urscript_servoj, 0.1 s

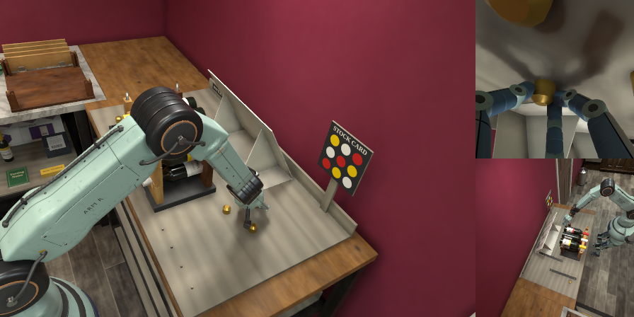R joints -6 45 97 -95 -20 -11, 627 154 36, 44 39 -81, -49 86 15, 13, tips 0 -34 145, 5 1 147, -4 2 147. Torso joints 311. Base. Camera 127 -448 868, 44 62 -65, 86 -49 11
servoj([-0.1040, 0.7903, 1.6967, -1.6505, -0.3442, -0.1902])
rq_move(231)
set_thumb([0.000, -0.034, 0.145])
set_index([0.005, 0.001, 0.147])
set_middle([-0.004, 0.002, 0.147])
set_torso([0.311])
set_base([0.000, 0.000, 0.0000])

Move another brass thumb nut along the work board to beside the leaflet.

servoj([-0.1045, 0.7902, 1.6972, -1.6484, -0.3427, -0.1932])
rq_move(190)
set_thumb([0.000, -0.002, 0.131])
set_index([-0.034, -0.019, 0.107])
set_middle([0.034, -0.019, 0.106])
set_base([0.000, 0.000, 0.0003])
